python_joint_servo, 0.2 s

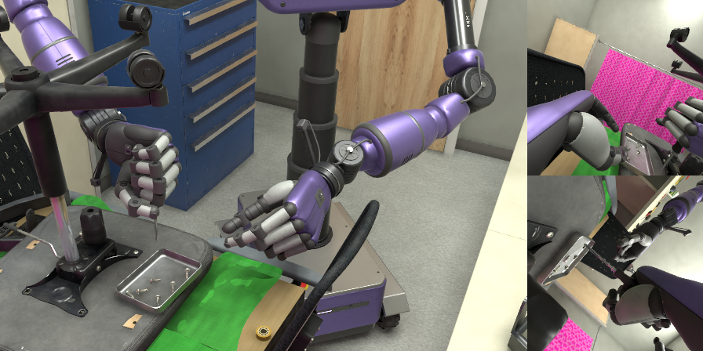R joints 0 92 -51 116 -92 -50 67, 657 -654 952, 94 -33 5, 33 94 -8, 0, tips 61 113 179, 36 73 111, 10 70 112, -17 66 102, -39 65 96. L joints 45 -4 -82 71 -24 -17 135, 657 -450 838, -8 -91 -41, -97 17 -19, 24, tips 26 -47 218, 29 -117 219, 9 -76 130, -17 -70 115, -37 -68 104. Torso joints 507. Camera 1647 -705 1605, -81 26 -52, 29 96 2
right.servo_j([-0.008, 1.598, -0.883, 2.021, -1.603, -0.873, 1.161])
right.gripper.move(0.000)
right.move_thumb(0.061, 0.113, 0.179)
right.move_index(0.036, 0.073, 0.111)
right.move_middle(0.010, 0.070, 0.112)
right.move_ring(-0.017, 0.066, 0.102)
right.move_little(-0.039, 0.065, 0.096)
left.servo_j([0.793, -0.063, -1.427, 1.236, -0.426, -0.290, 2.362])
left.gripper.move(0.024)
left.move_thumb(0.026, -0.047, 0.218)
left.move_index(0.029, -0.117, 0.219)
left.move_middle(0.009, -0.076, 0.130)
left.move_ring(-0.017, -0.070, 0.115)
left.move_little(-0.037, -0.068, 0.104)
torso.move(0.507)

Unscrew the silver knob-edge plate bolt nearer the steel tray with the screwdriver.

right.servo_j([-0.023, 1.635, -0.902, 2.010, -1.562, -0.884, 1.159])
right.move_thumb(0.061, 0.115, 0.178)
right.move_little(-0.038, 0.066, 0.095)
left.servo_j([0.793, -0.063, -1.427, 1.237, -0.426, -0.291, 2.362])
left.move_index(0.030, -0.117, 0.219)
left.move_middle(0.008, -0.076, 0.130)
